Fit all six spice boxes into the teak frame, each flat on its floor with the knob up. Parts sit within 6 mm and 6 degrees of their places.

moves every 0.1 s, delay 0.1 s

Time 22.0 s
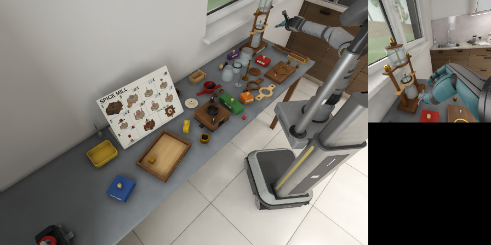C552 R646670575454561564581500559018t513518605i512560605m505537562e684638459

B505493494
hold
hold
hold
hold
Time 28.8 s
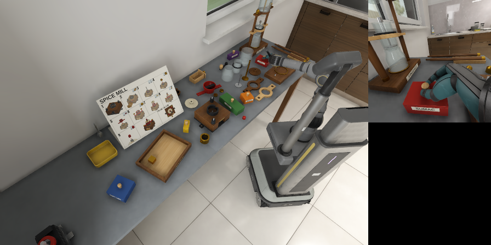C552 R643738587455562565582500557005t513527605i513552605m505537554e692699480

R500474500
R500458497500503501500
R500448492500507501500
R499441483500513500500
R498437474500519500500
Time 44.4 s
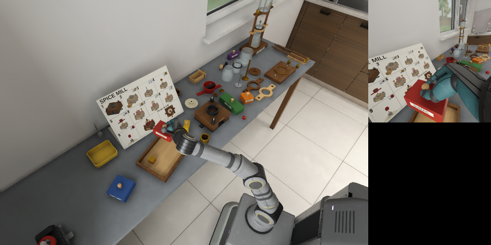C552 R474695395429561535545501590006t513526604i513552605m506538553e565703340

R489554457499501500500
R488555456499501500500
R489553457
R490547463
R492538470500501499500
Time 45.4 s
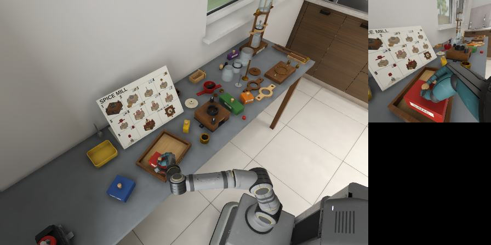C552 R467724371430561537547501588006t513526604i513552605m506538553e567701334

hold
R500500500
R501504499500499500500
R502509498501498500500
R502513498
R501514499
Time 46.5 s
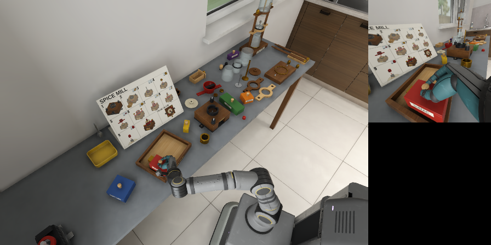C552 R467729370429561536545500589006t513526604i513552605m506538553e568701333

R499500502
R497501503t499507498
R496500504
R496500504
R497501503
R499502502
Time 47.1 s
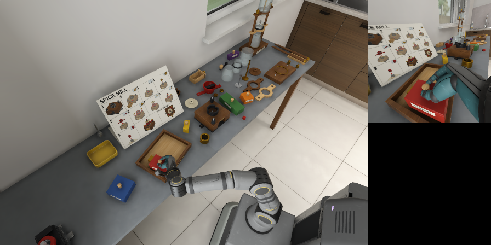C552 R466730371430561536545500589006t512526604i513552605m506538553e567701334

R500504501t502507499
R500504500
R500503500
hold
hold
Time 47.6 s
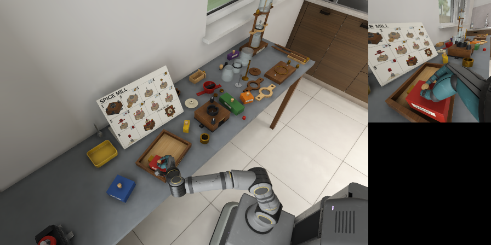C552 R466731371429561536545500589006t512526605i513552605m506538553e567701334

hold
R500498501
R500496501
R501495501
R501495501
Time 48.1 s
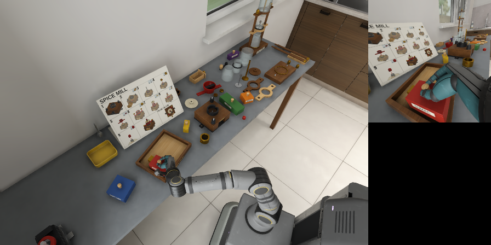C552 R466730371429561536545500589006t513526605i513552605m506538553e567701334

hold
hold
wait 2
R501499501499499502500
R501498501499498503500
hold
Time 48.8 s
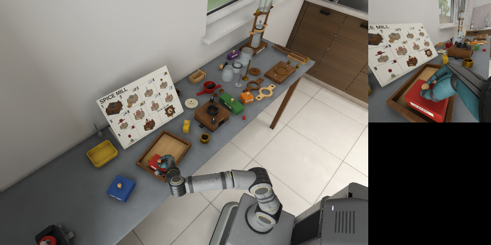C552 R466730371429561536545500589006t513526605i513552605m506538553e567701334

R501499500
R500501500
R500502500
R500503500
R500504501
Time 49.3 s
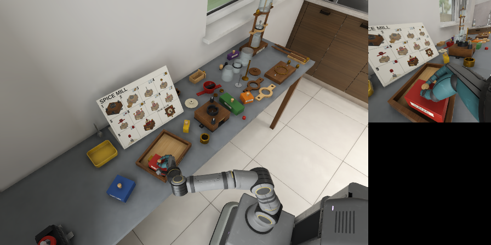C552 R466730371427560534544502590006t513526605i513552605m506538553e568701334

R500504501
hold
hold
hold
hold
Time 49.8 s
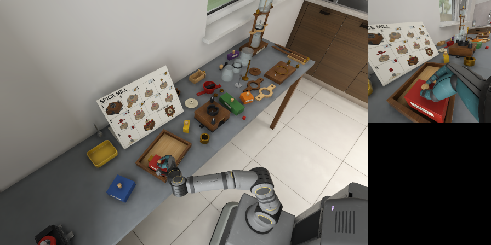C552 R466731371427560534544502590006t513526605i513552605m506538553e568701334

R500503498
R500506497
R499509496
R499510496
R500510498
R500508499t501505498i501495498
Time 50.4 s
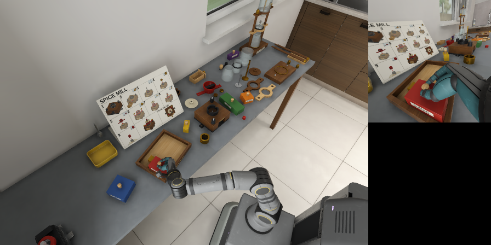C552 R466734370427560534544502590006t513526605i513552605m506538553e568701334

R500505500t500502500i500498500
Rt500499500i500501500
Rt500499500i500501500
Rt500498500i500502500
Rt500497500i500502500
Rt500496500i500504500
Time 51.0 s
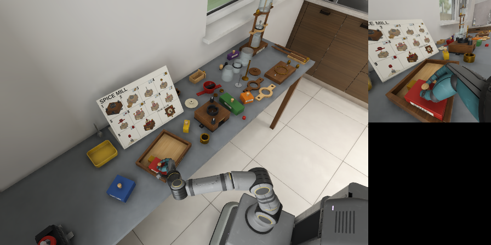C552 R466735370427560534544502590009t512524605i513554605m506538553e567701334

Rt500496500i500503500m500500502
Rt500498500m500499505
Rm500499506
Rm500499506
Rm500500502
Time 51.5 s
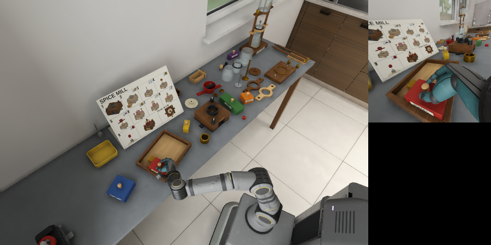C552 R466735370427560534544502590014t512520605i513558605m506537558e567701334

Rm500500502
Rm500500502
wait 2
R501489500t500498500i500503500
R502476499
R507462494500501500500
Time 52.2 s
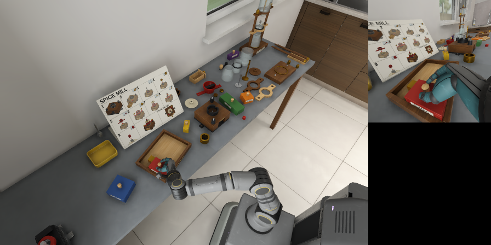C552 R466733369427560534544502590016t512519605i513560605m506536562e568701333

R513455488500503499500
R517459483500503499500
R519467482500503499500
R515480486
hold
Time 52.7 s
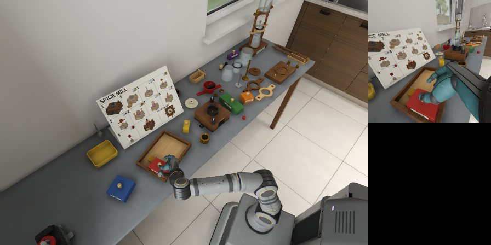C552 R471720365429560536546501589018t512518605i513561605m506536562e571699331

hold
hold
hold
hold
B500498497
B500493489
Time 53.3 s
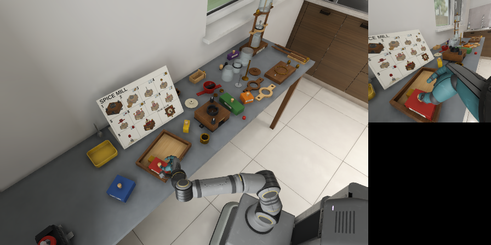C552 R473718363429560537547501588018t512518605i513561605m506536562e572699330

B500486476
B500478463
B499471450
B499465440
B498461432
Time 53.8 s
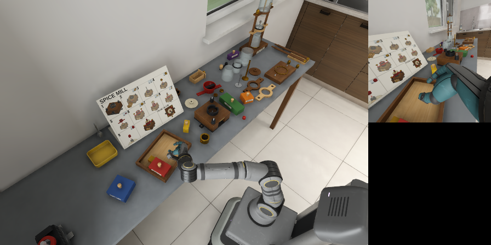C552 R486718392435560546559501581018t512518605i513561605m506536562e580699345

B498457425
B497454421
B497453418
B497453419
B497455421
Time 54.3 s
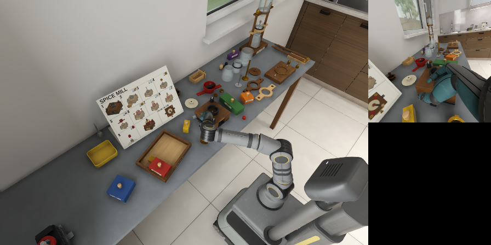C552 R520718437449560561577501564018t512518605i513561605m506536562e597699365

B498458427
B498462434
B499467442
B499473453
B500480465
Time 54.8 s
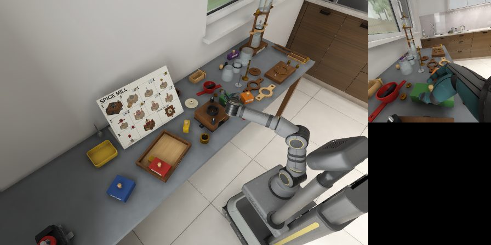C552 R562718470464560571590501544018t512518605i513561605m506536562e620699383

B500487478
hold
hold
hold
hold
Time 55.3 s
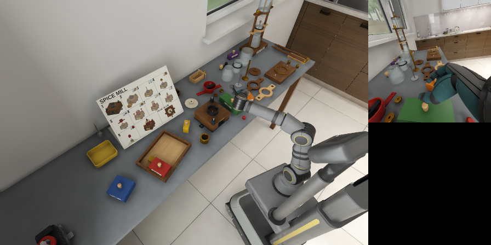C552 R572718476468560573592501539018t512518605i513561605m506536562e628699387

hold
R501505496500501500500
R502512491500502500500
R503521484499503499500
R504527479499504499500
R504525480499504499500
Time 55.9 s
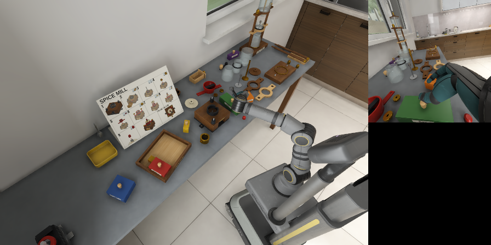C552 R572721474470560574593501537018t512518605i513561605m506536562e628698386

R504521483499503499500
R503514489
R502508494
R501504497
R500502499500501500500
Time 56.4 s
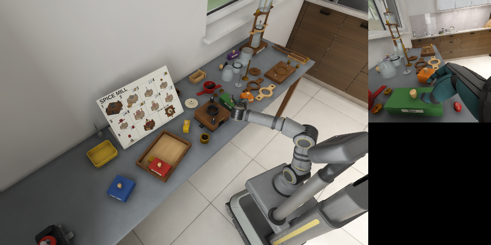C552 R573729468473561574594500534018t512518605i513561605m506536562e629698383

hold
hold
hold
hold
R499506508
R496511516
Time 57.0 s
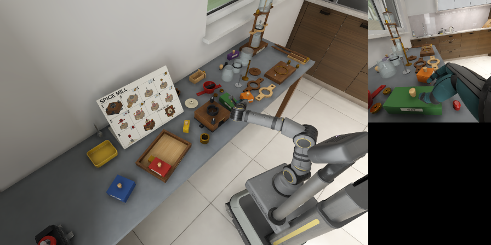C552 R573729467474561574594500533018t512518605i513561605m506536562e629698383

R493517523
R491519527t501502500i500497500
R491519526t501506499i500496499
R493516522t501502500i500498500
R495511515
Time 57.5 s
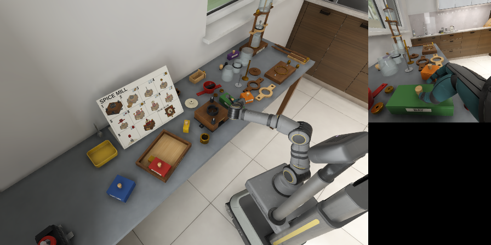C552 R570735476474562574594500533013t513521604i513558605m506536562e625701392

Rt500499500
hold
Rt500503500i500497500
R501500501499500500500t500505500i500495500
Ri500495500
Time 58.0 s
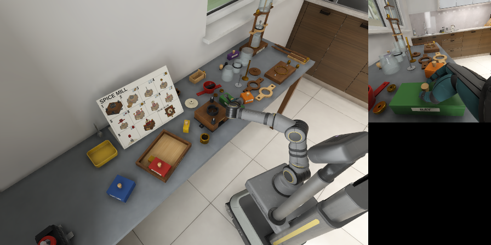C552 R569737479474561575594500533013t513521604i513558605m506536562e624702393

Rt499504500i500495500
Rt499500500i500494500
Ri500497500
Rt501505498i501495498
Rt501510497i501493497m500500498
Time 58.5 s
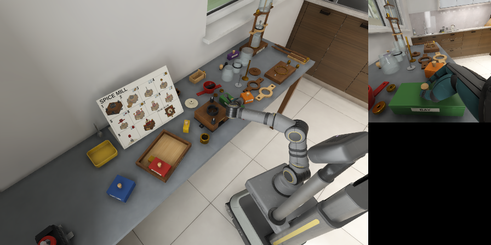C552 R569738479474562574594500533007t513524605i513552606m506536562e624702393

Rt501511497i501493497m500500497
Ri501492498
Rt501509498m500500497
hold
Rm500500497
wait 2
R500487501m500500497
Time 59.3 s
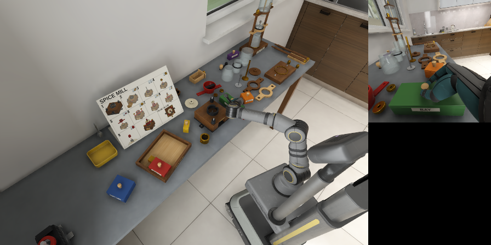C552 R569738479474562574594500533005t513526604i513552606m506537556e624702394

R500474500501499500500
R501461497501497500500
R502454492501494500500
R502452482500488500500m500501499
R499452472500482500500
